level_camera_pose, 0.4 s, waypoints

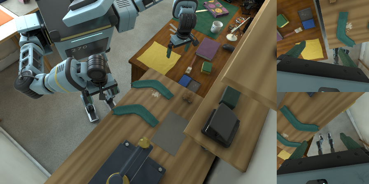R -130 739 436, 0 100 0, -89 0 -46, 110. L 254 753 744, 0 100 0, -89 0 -46, 110. Base. Camera 1827, 4 85 53, 100 -4 0
R467685359500600500411500454110 L564688436500600500411500454110 B500500500

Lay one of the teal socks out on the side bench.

L563688436 B534468585
